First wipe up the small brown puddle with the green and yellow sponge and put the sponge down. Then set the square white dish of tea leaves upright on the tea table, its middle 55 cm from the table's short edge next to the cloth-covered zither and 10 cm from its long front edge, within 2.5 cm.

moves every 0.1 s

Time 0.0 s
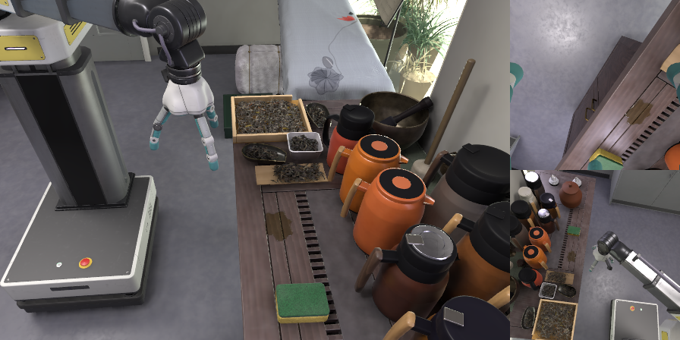C542 R472616395500600500600500508142t500418647i571541647m429541647e451555408

hold
R504500494499503497500t500504500i497498500m503498500
R510499485497507493500t500507500i494496500m506497500
R517498474496513488500t500510500i492495500m508495500
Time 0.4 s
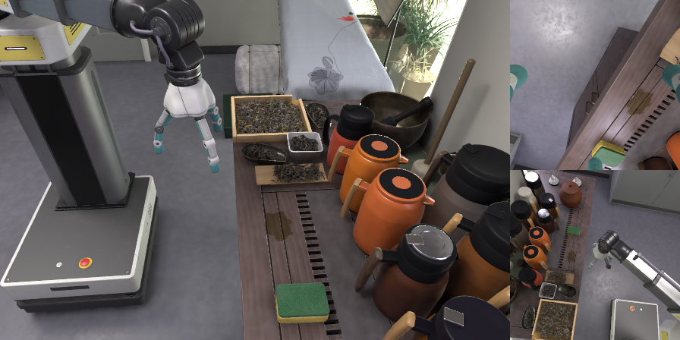C542 R475616391507600497600493501136t500424647i566538647m434538647e450555407

R524496464496517484500t500510500i491495500m509495500
R529492456497520479500t500509500i491495500m509495500
R532488451500522476500t500507500i497498500m503498500
R533483450504523474500i497498500m503498500
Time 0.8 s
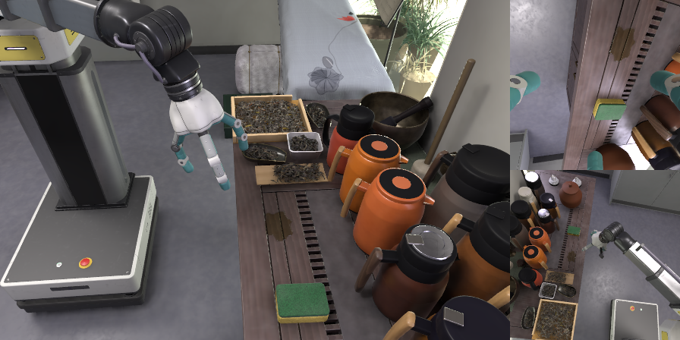C542 R488612373534593489589464473116t500435647i558533647m442533647e448555396

R534479449508522473500t500497501i495497501m505497501
R533476450511519473500t500510502i477487500m523487500
R532473451515517473500t500499499i499500499m500500499
R532471452518515474500t500501499i503502499m497502499
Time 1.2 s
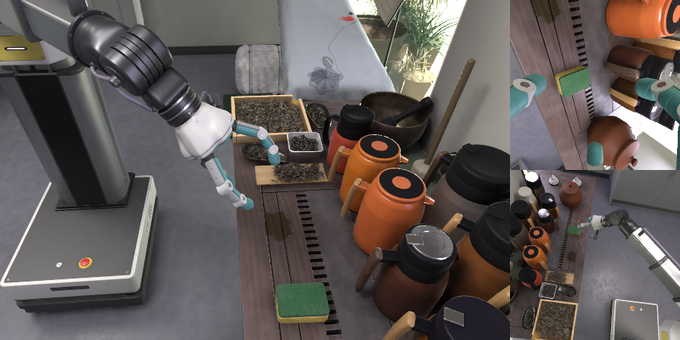C542 R503602352564576491559444442098t500438648i547527648m452528648e445555377

R531469452520513476500t500497498i510506499m490506499
R528469456521511478500
R525471462520508481500
R520476471517505485500
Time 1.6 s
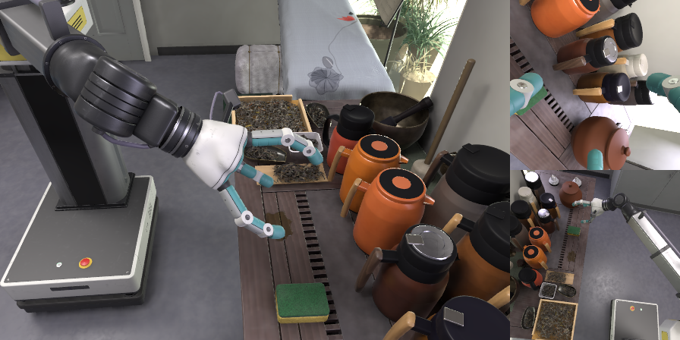C542 R514589335583556500534451420110t500437646i554531647m446532647e447555355

R515482479513503490500
R508488488508502494500
R503494496
hold
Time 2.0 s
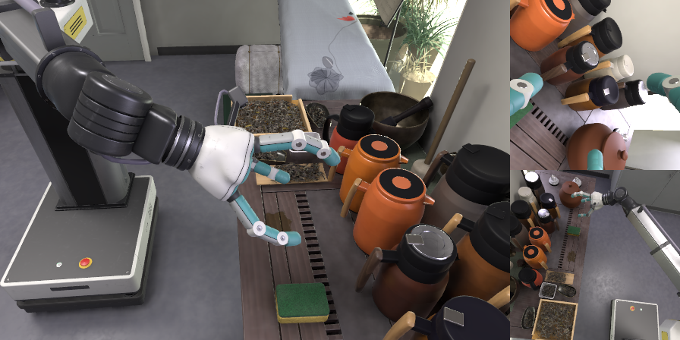C542 R518585330587549504528457414110t500437646i554531647m445532647e448555347

hold
R500500500500500500500
R500501500
R500504500e500505499
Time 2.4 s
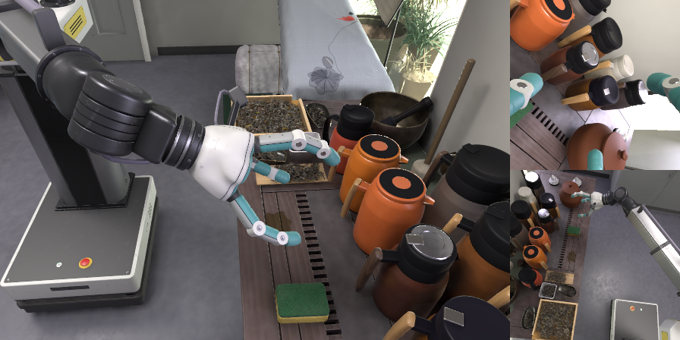C542 R518585330587550503528457414110t500437646i554531647m445532647e448555347

R500510500e500510499
R500515500e500516499
R500519500e500519500
R500523500e501521500
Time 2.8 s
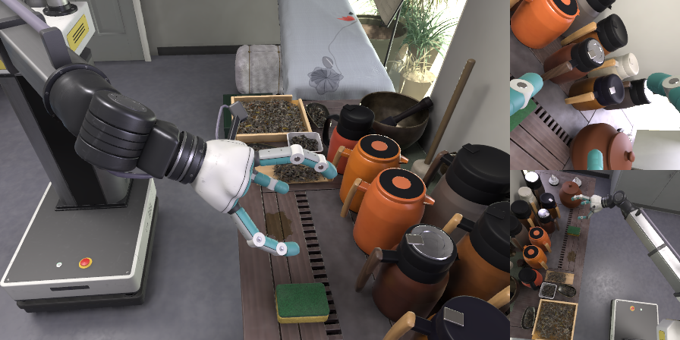C542 R518592330587549503528457414110t500437646i554531647m445532647e448560347

R500528500e502523499
R500529500e502523499
R500527500e501523499
R500527500e501523500
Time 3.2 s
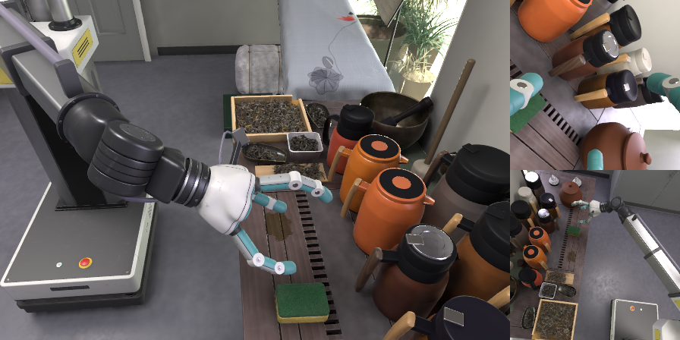C542 R518603330586551503529457414110t500437646i554531647m445532647e449570347

R500526500e500523500
R500525500e500523500
R499526500e500523500
R499527500e500523500
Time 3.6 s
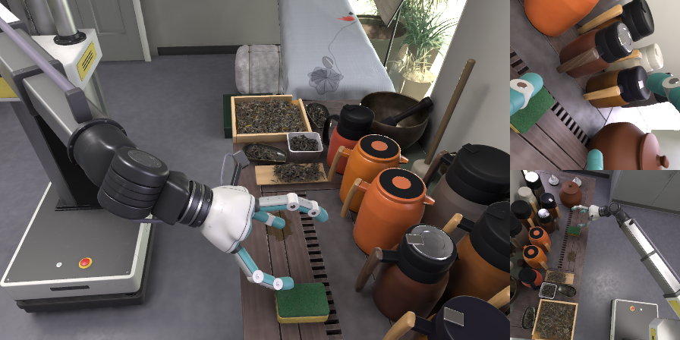C542 R518613330586551503529457414110t500437646i554531647m445532647e449580347

R500526500e500523500
R500526500e501523500
R500525500e500523500
R500525500e500523500
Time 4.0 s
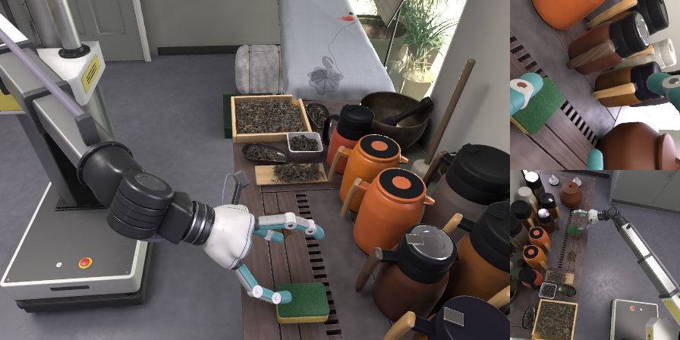C542 R518623330586551503529457414110t500437646i554531647m445532647e449590347

R500526500e500523500
R500525500e500523500
R500525500e500523500
R500526500e500523500
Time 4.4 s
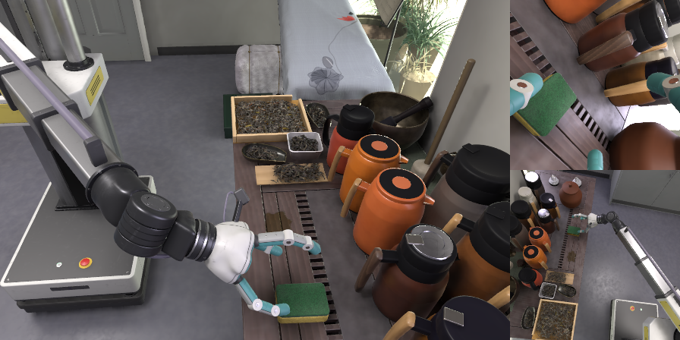C542 R518633330586551503529457414110t500437646i554531647m445532647e449600347

R500526500e500523500
R500526500e500523500
R500525500e500523500
R499523500e499523500
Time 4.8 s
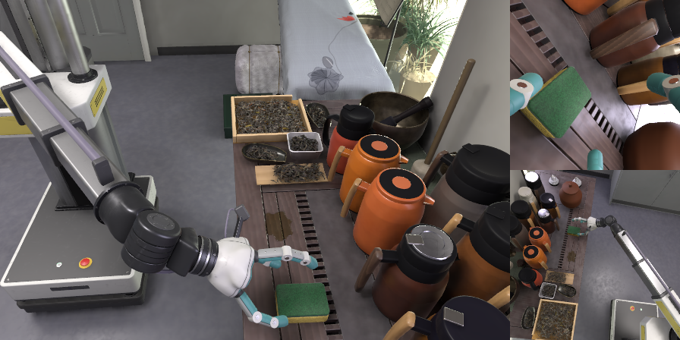C542 R518643330586551503529457414110t500437646i554531647m445532647e449610347

R499518500e498522500
R500513500e499515500
R500507500e500508500
hold
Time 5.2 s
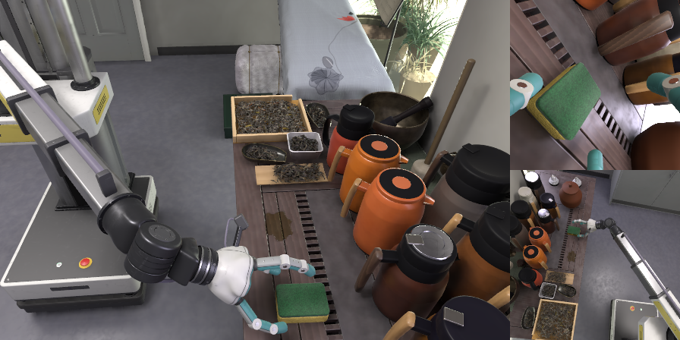C542 R518648330587549503528457414110t500437646i554531647m445532647e448617347

hold
R500499500
hold
hold
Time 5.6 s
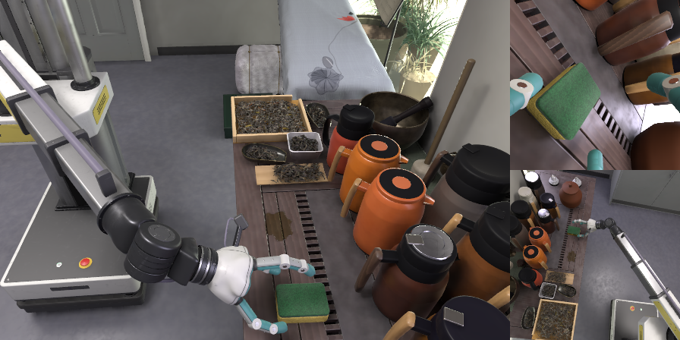C542 R518647330587549503528457414110t500437646i554531647m445532647e448617347

R509504502500500502500
R518509503500500505500
R522515503499500509500
R519519502499500511500
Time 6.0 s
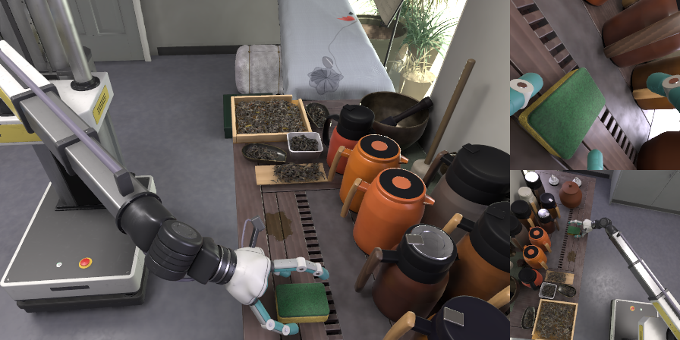C542 R524652331582557503532459415110t500437646i554531647m445532647e456617347

R514517502500500511500
R509513501500501508500
R504507499500501505500
hold
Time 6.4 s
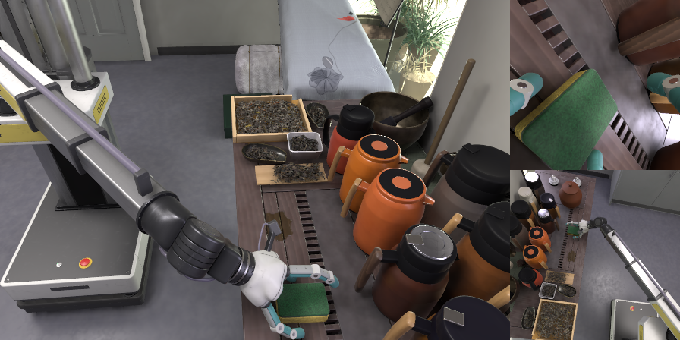C542 R528657332576565503535462414110t500437646i554531647m445532647e464617348

hold
hold
Rt500515500i491495500m509495500
Rt500529500i480488500m521488500
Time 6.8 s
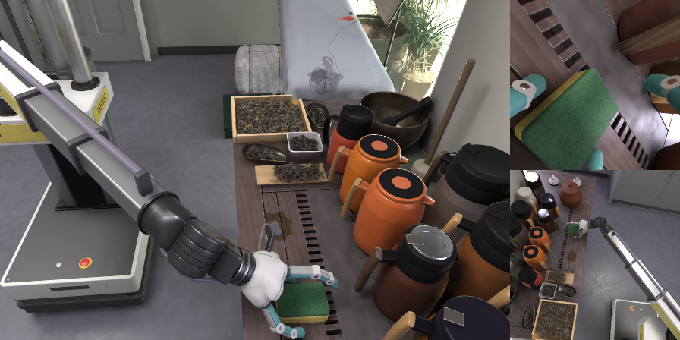C542 R528657332576565503535462414098t500445647i550529647m450529647e464617348

Rt500526500i488493504
Ri491495504m517490500
Ri490495503
Ri486492501
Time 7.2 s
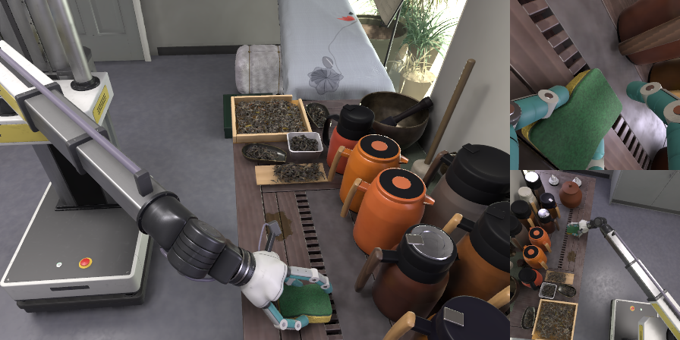C542 R528657332576565503535462414062t500463647i535521651m467521648e464617348

Ri485491499
Ri485491498
Ri485491497
Ri486492497
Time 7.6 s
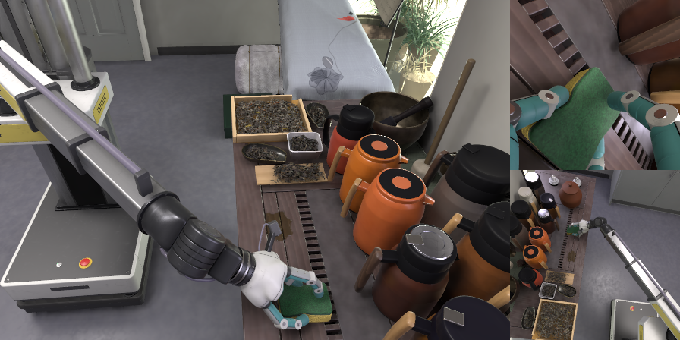C542 R528657332576565503535462414047t500463647i517510649m468520648e464617348

Ri489494497
hold
R499499502m503497499
R499495507500500497500
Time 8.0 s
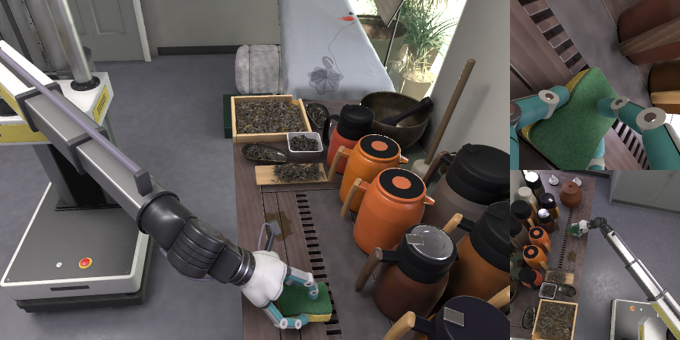C542 R527657332576564503535462414041t500463647i509505647m468520647e464617348

R498490513500501494500
R496487524500503493500
R495488533500505493500
R495492541500506495500
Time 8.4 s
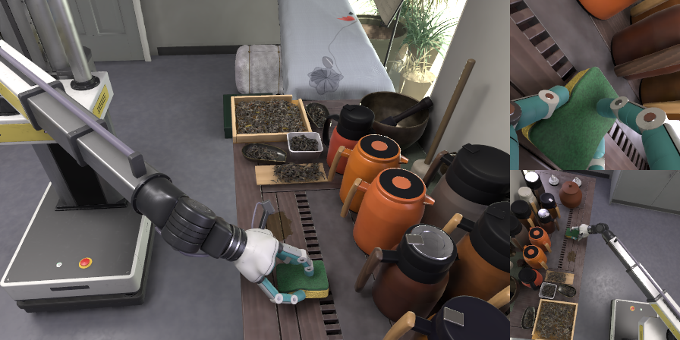C542 R526652343582557499527459413041t500463647i509505646m468520647e459617358

R494497544500506498500
R494502547500506501500
R494506545500506504500
R495512538501505508500
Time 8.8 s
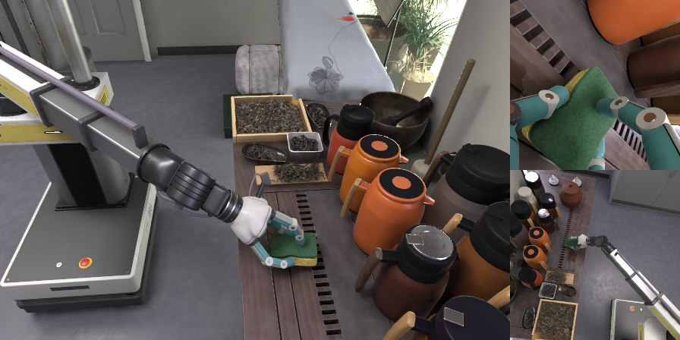C542 R524653362580559492521460411041t500463647i509505646m468520647e455617380

R496516530501504510500
R498516519501503510500
R499513512501502509500
R500508505
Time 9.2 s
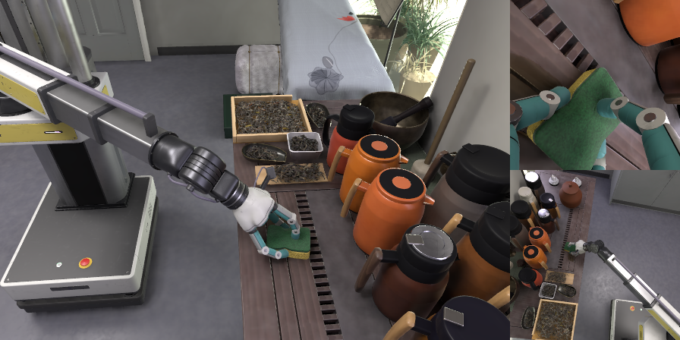C542 R523659369572569489522463409040t500465647i509506647m469522647e458617389

hold
hold
R500501501
R500501502
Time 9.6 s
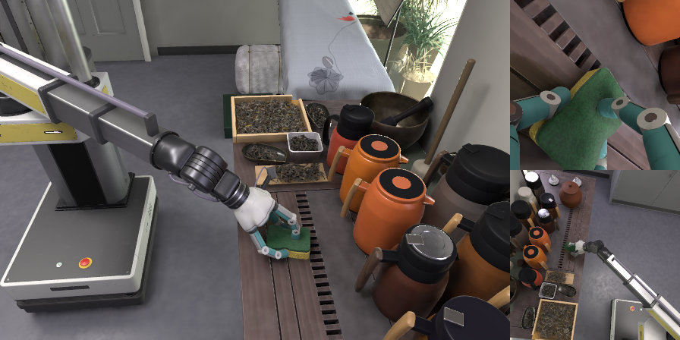C542 R522660369571569489522464409040t500465647i509507647m470523647e459617390

R499501509
R498500517
R498500522
R498500523
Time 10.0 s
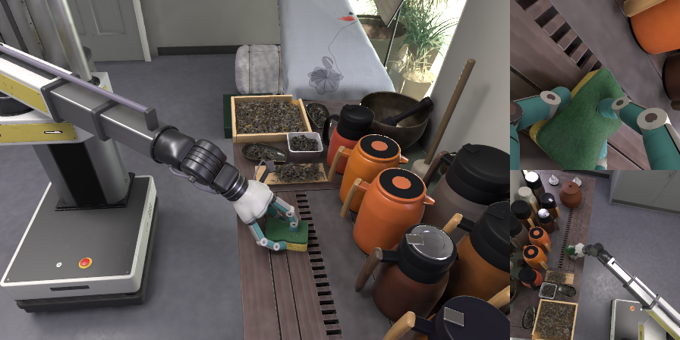C542 R522660375571569489522464409040t500465647i509507647m469523647e458617395

R499500523
R499500523
R499500523
R498500523
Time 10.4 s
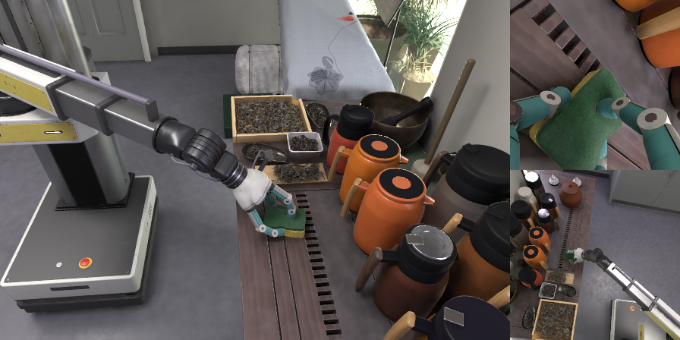C542 R521660384571569489522463410040t500465647i509507647m469523647e457617403

R498499523
R497499522
R495500521
R491500518
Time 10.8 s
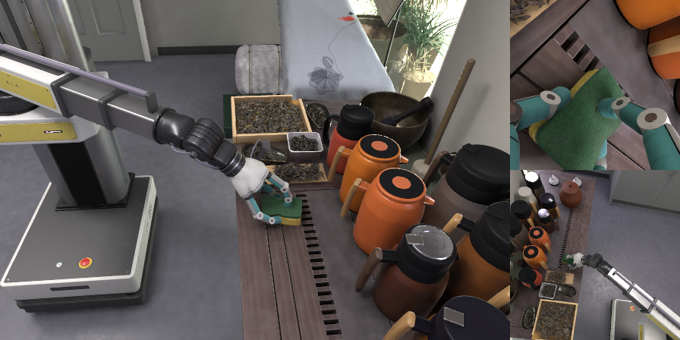C542 R520659393571569489522464410040t500465647i509507647m469523647e455617411

R486500511500499499500
R482500502
R485500491
R490500483
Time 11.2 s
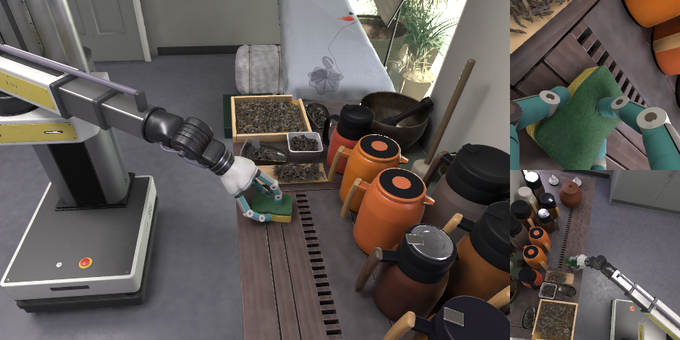C542 R514659393572569490522463410040t500464647i510506647m469521647e449617412

R496500478
R500500477
R502500476
R502500477
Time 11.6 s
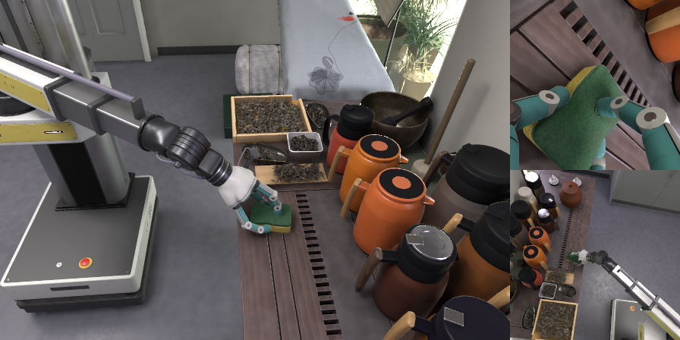C542 R514659384572569490522464410040t500464647i510505647m469521647e449617405

R502500476
R502500476
R502500476
R502500477500500500500
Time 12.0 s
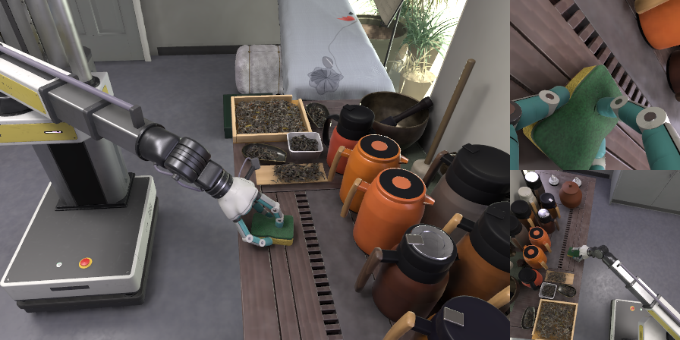C542 R514659374572569490522464409040t500464647i510505647m469521647e450617394

R502499476
R503498476500500499500
R504493477499499495500
R505488476498498492500i499500500
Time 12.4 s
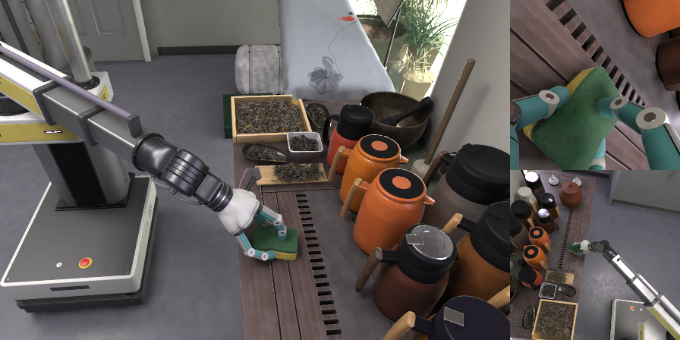C542 R516657366575566491522463410040t500463647i509505646m469521647e451617388

R509484469498496490500
R514485458499494490500
R517490450500493493500
R518496448500493497500
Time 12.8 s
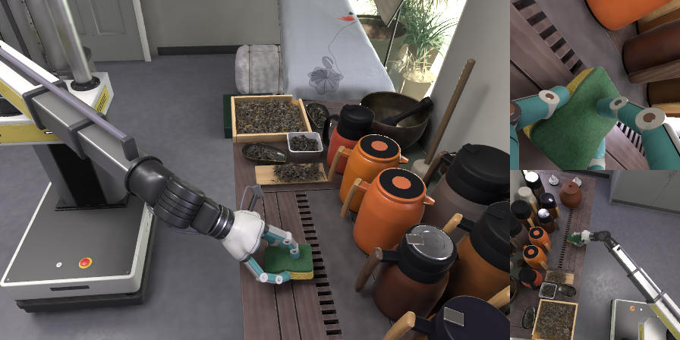C542 R522652348582557497525459412040t500463647i509505647m469521647e452617371

R517502451500493502500
R515508456500494505500
R511511469500496507500
R507511483500498507500
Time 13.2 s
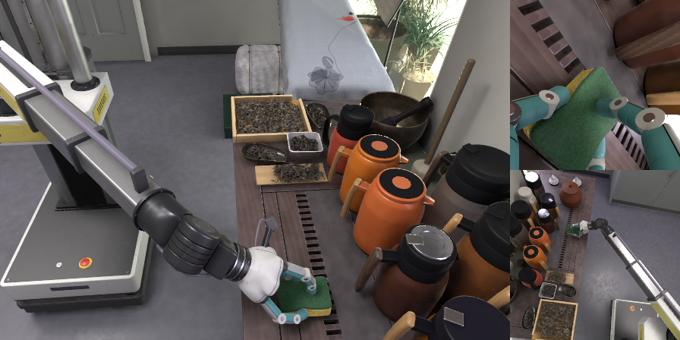C542 R527656333578563503534461414040t500463647i509505647m469521647e462617350

R503507494500499505500
hold
hold
hold
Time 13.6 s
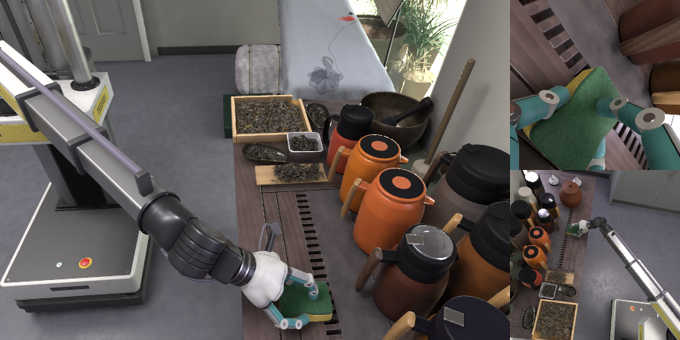C542 R528657332576565503536462415040t500463647i509505647m469521647e464617347

Rt500499499i502501500m499498499
Rt500477500i509505499m481508500
Rm481509500
Ri511506500m484508499
